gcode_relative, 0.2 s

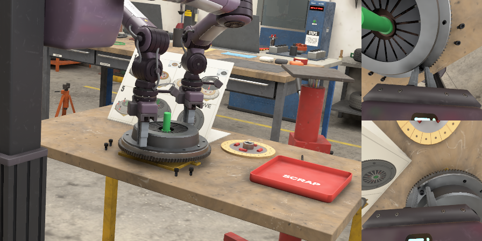R 532 -100 871, 0 0 -100, -64 -77 0, 20. L 290 -96 870, 0 0 -100, -64 -77 0, 15. Base. Camera -870 -909 1296, 83 50 -24, 53 -84 9

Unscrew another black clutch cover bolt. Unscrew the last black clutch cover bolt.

T1 G91 G1 X1.0 Y0.9 Z-0.1 A-0.4 B0.1 C4.0 S0.4
T2 G91 G1 X0.3 Y-0.5 Z0.5 A0.1 B0.0 C3.8 S0.5
